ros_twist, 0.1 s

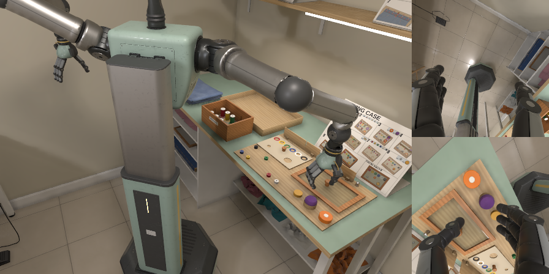R 3 -679 142, 0 0 -100, -26 96 0, 60, tips 0 -39 145, 23 38 146, 0 38 147, -23 38 146. L 196 526 370, 1 0 -100, 90 -43 1, 126, tips 0 76 145, 23 -74 147, 0 -74 147, -23 -74 147. Base. Camera -931 -437 917, 80 20 -56, 26 -97 2

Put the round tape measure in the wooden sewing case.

right_twist: {linear: {x: -0.182, y: -0.104, z: -0.099}, angular: {x: -0.08, y: -0.02, z: -0.15}}
right_gripper: {position: 0.060}
right_thumb: {thumb_x: 0.000, thumb_y: 0.000, thumb_z: 0.000}
right_index: {index_x: 0.000, index_y: 0.000, index_z: 0.000}
right_middle: {middle_x: 0.000, middle_y: 0.000, middle_z: 0.000}
right_ring: {ring_x: 0.000, ring_y: 0.000, ring_z: 0.000}
left_twist: {linear: {x: 0.000, y: 0.000, z: 0.000}, angular: {x: 0.00, y: 0.00, z: 0.00}}
left_gripper: {position: 0.126}
left_thumb: {thumb_x: 0.000, thumb_y: 0.000, thumb_z: 0.000}
left_index: {index_x: 0.000, index_y: 0.000, index_z: 0.000}
left_middle: {middle_x: 0.000, middle_y: 0.000, middle_z: 0.000}
left_ring: {ring_x: 0.000, ring_y: 0.000, ring_z: 0.000}
cmd_vel: {linear: {x: 0.000, y: 0.000}, angular: {z: 0.00}}
